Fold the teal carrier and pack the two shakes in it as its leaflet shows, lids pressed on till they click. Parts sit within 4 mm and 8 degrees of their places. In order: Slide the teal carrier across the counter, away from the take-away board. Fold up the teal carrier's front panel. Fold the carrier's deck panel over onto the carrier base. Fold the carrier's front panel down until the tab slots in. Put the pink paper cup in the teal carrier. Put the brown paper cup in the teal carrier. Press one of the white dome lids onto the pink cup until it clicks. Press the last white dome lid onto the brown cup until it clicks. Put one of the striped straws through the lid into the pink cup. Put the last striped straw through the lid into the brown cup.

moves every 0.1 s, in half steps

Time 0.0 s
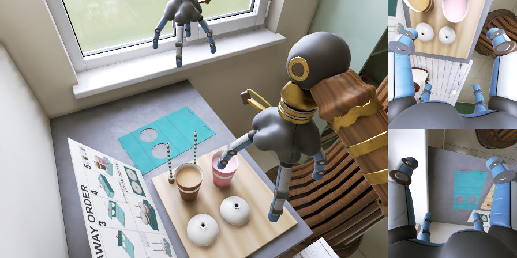C547 R491609460500600500487500401196t500390679i609500679m500609679r391500679e567551531 L544614329500600500513500599195t500610679i610500679m500390679r390500679e601585253

R503498503 L503498503
B503503504
B512510515
B522519528
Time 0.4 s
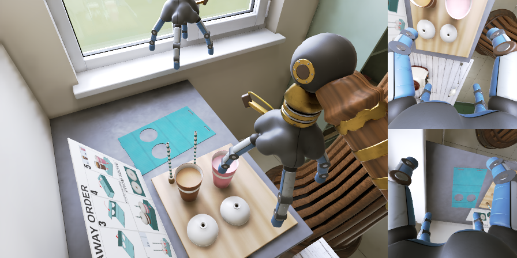C547 R487608454500600499490499400196t500390679i609500679m500609679r391500679e562551528 L544613324500600499510501600195t500610679i610500679m500390679r390500679e602585250

B529526537
B533530540
B532528539
B525523533
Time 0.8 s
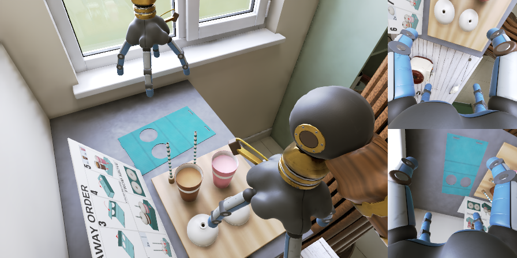C547 R465610418501600501502501400196t500390679i609500679m500609679r391500679e533551503 L537615296501600501498499600195t500610679i610500679m500390679r390500679e606585232

B515514521
L513490512
hold
hold
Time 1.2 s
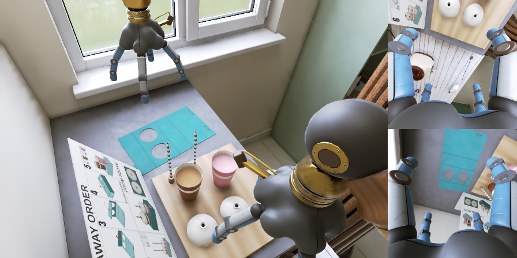C547 R464608414500600500504500400196t500390679i609500679m500609679r391500679e526551496 L539613293500600500496500600195t500610679i610500679m500390679r390500679e608585227

hold
hold
R497502492
hold
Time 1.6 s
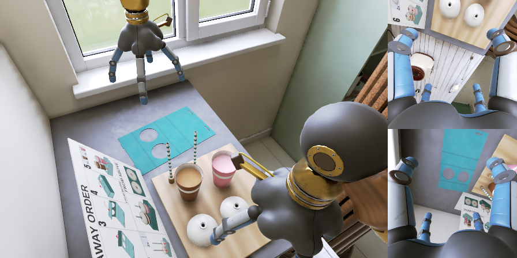C547 R463609412500600500505500400196t500390679i609500679m500609679r391500679e525551495 L538614292501600500495500600195t500610679i610500679m500390679r390500679e608585227

hold
hold
hold
hold
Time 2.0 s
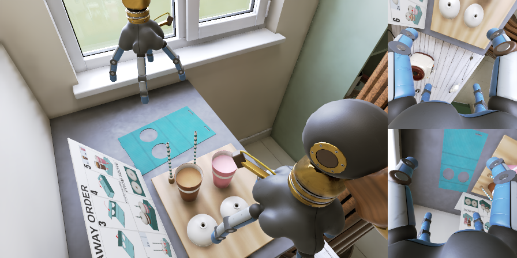C547 R463609413500600500504500400196t500390679i609500679m500609679r391500679e526551496 L538614292500600500496500600195t500610679i610500679m500390679r390500679e608585227

L503502500501500499500
L509504503504500498500
L517506508508500497500e517504497
L526510511513502495500e523498496
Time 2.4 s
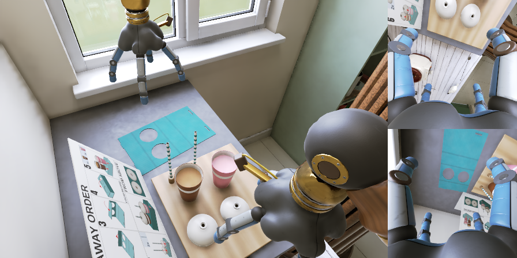C547 R463609412500600500505500400196t500390679i609500679m500609679r391500679e525551495 L541615293502600505496495600195t500610679i610500679m500390679r390500679e610586227

L530512512514502494500e532504495
L534514516518500492500e535508498
L539516520522500494500e549510497
L543514521527500492500e557512498
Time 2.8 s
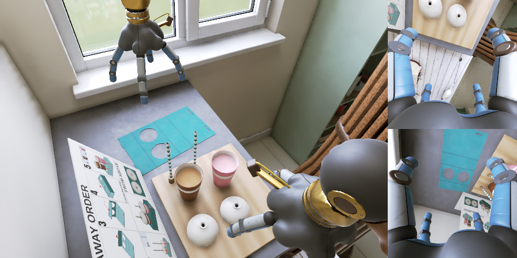C547 R463609412500600500504500400196t500390679i609500679m500609679r391500679e525551495 L547619297507598517496483598195t500610679i610500679m500390679r390500679e620587226

L545510526529498492500e561512500
L546508530532498495500e562510504
L545504534535496495500e568514506
L544496535538494495500e570516511
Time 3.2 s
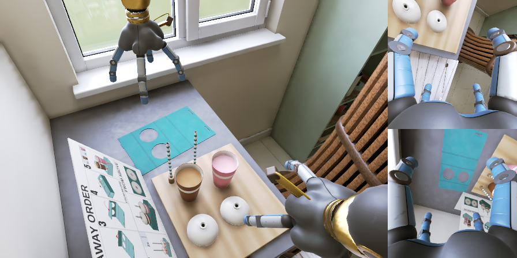C547 R463609412500600500504500400196t500390679i609500679m500609679r391500679e525551495 L558620305511589544492457590195t500610679i610500679m500390679r390500679e636590226

L539492537537492496500e568514512
L535488536538490497500e567514516
L531482534537490499500e566514518
L525476532535488500500e563514521
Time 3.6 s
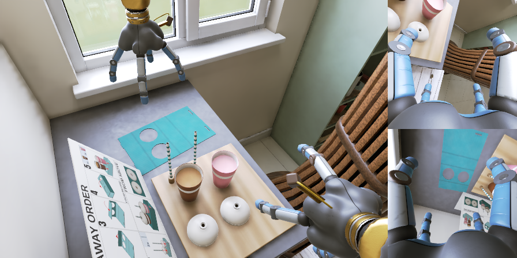C547 R463609412500600500504500400196t500390679i609500679m500609679r391500679e525551495 L565617313508573567486434574195t500610679i610500679m500390679r390500679e652593230

L519474529535488500500e559514522
L515474525533488500500e553514522
L511474521528488502500e546512521
L508474518526488502500e540510519
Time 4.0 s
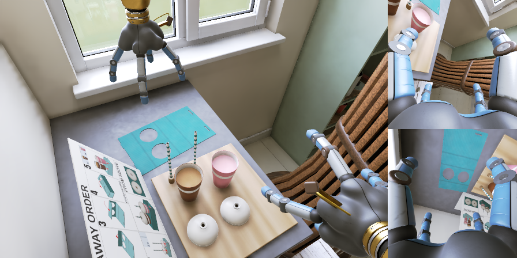C547 R463609412500600500504500400196t500390679i609500679m500609679r391500679e525551495 L567611319499556583480418554195t500610679i610500679m500390679r390500679e665595235

L505476513523488502500e535510519
L505480510517490502500e526508516
L503484508514494502500e519506512
L502490504510496501500e510504507
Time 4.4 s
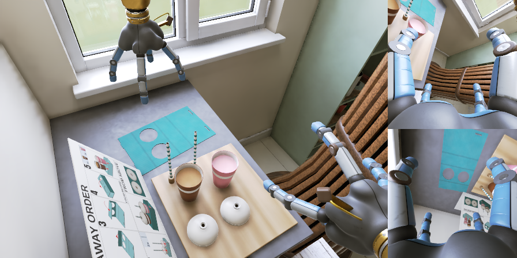C547 R463609412500600500504500400196t500390679i609500679m500609679r391500679e525551495 L567606320493545589478412542195t500610679i610500679m500390679r390500679e672597239

L501494501
hold
hold
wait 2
L504498504
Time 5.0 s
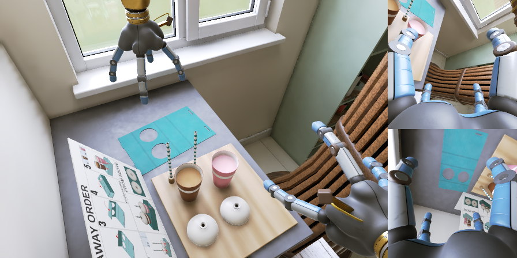C547 R463609412500600500505500400196t500390679i609500679m500609679r391500679e525551495 L567606320493544590478412541195t500610679i610500679m500390679r390500679e673597239

hold
hold
L503498503
L503498506501500501500
L502498516504502504500e494502497
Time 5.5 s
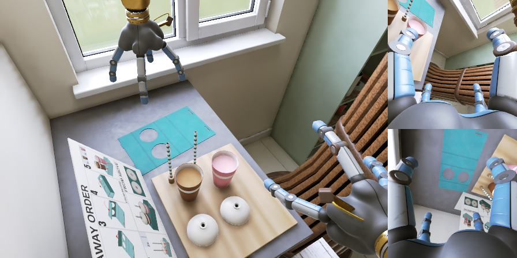C547 R463609412500600500504500400196t500390679i609500679m500609679r391500679e525551495 L568606321493543590478411541195t500610679i610500679m500390679r390500679e674597240

L501498531509506505500e487500493
L503500547516508507500e483500492
L503500558522510509500e481500491
L503500566526510511500e477500489
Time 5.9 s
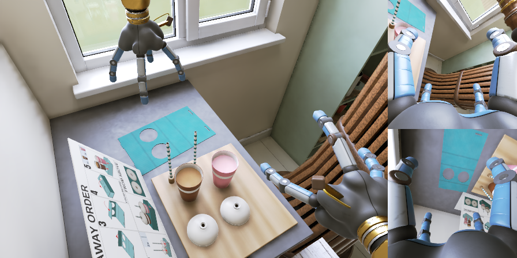C547 R463609412500600500504500400196t500390679i609500679m500609679r391500679e525551495 L568606330496533594486406532195t500610679i610500679m500390679r390500679e671597238

L505500573529508510500e476498488
L508502576530504509500e477500489
L511504576530502509500e476500491
L511508573529498508500e474498489
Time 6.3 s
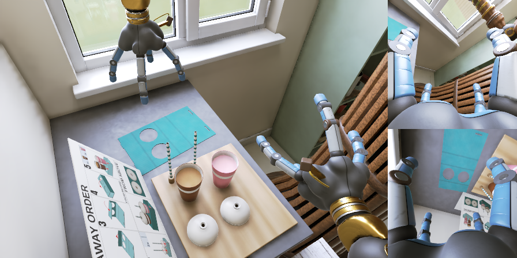C547 R463609412500600500505500400196t500390679i609500679m500609679r391500679e525551495 L569605347499510599494401510195t500610679i610500679m500390679r390500679e666597236

L511514568526494505500e474496489
L513520562520492502500e476498491
L514522555514492500500e477498492
L514524546510492498500e480496492
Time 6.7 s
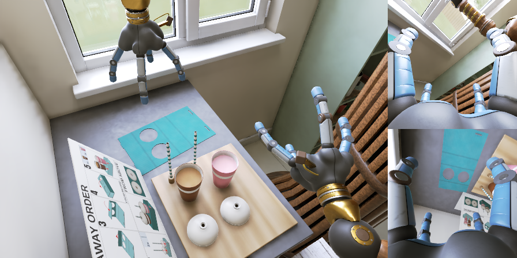C547 R463609412500600500505500400196t500390679i609500679m500609679r391500679e525551495 L571609360494494600496400493195t500610679i610500679m500390679r390500679e661596234

L514524538507492498500e481496493
L512522531504492498500e484496493
L511516521501494499500e487496493
L509510511e490498496
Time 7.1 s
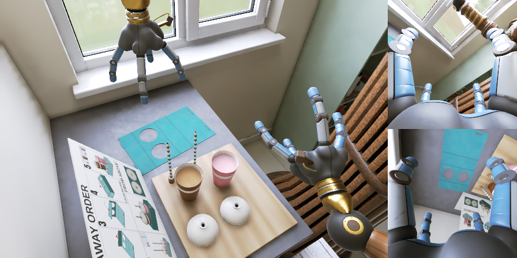C547 R463609412500600500505500400196t500390679i609500679m500609679r391500679e525551495 L573614367489489599495401489195t500610679i610500679m500390679r390500679e659596233

hold
hold
hold
L500498497497498503500
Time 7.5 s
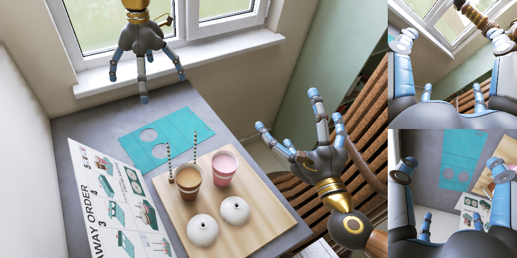C547 R463609412500600500504500400196t500390679i609500679m500609679r391500679e525551495 L573614367489490599495401489195t500610679i610500679m500390679r390500679e659595233

L498498493496496507500e517508511
L497498486493494516500e536518523
L494496478491494522500e546522530
L492496473491492524500e548524534
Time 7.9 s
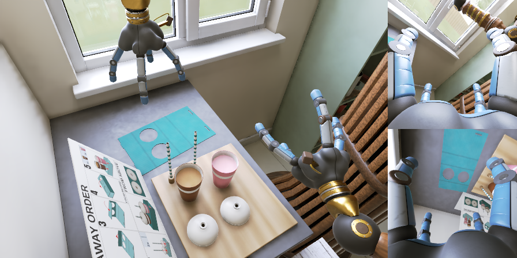C547 R463609412500600500505500400196t500390679i609500679m500609679r391500679e525551495 L572614364486493599506400494195t500610679i610500679m500390679r390500679e667598237

L489498473489490526500e549526538
L489498473489490526500e548528542
L492496476491492522500e541530544
L494498483493494516500e527526536
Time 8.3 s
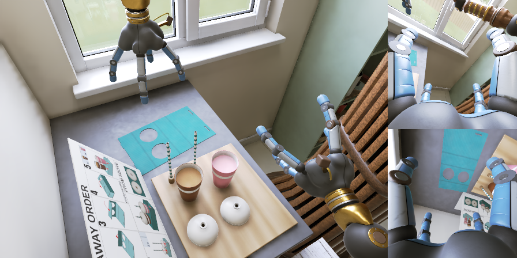C547 R463609412500600500504500400196t500390679i609500679m500609679r391500679e525551495 L569614358480497598523403502195t500610679i610500679m500390679r390500679e678603247

L497498492495496511500e515520525
L500498497e505512513
Le497506503
L501500501
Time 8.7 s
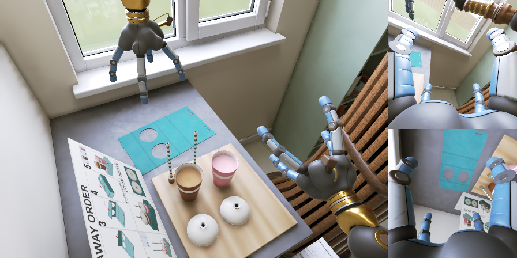C547 R463609412500600500504500400196t500390679i609500679m500609679r391500679e525551495 L568614356478499597530405505195t500610679i610500679m500390679r390500679e681606250

hold
hold
hold
L496496516499502501500e486522512
